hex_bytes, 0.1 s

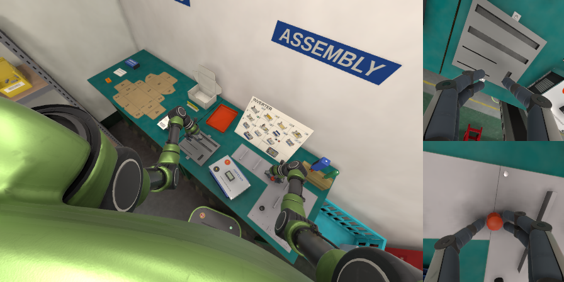R 399 997 279, 10 99 -5, 88 -11 -46, 31, tips 0 -24 145, 12 25 147, -12 25 147. L -112 866 495, 1 100 0, 95 -1 -31, 30, tips 0 24 146, 12 -23 146, -12 -23 146. Base. Camera 1015, 0 87 49, 100 0 0

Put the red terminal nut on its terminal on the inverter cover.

7FE7F9801800800800D308008008008008008008008008008017FC802800800800C23800800800800800800800800800800800800
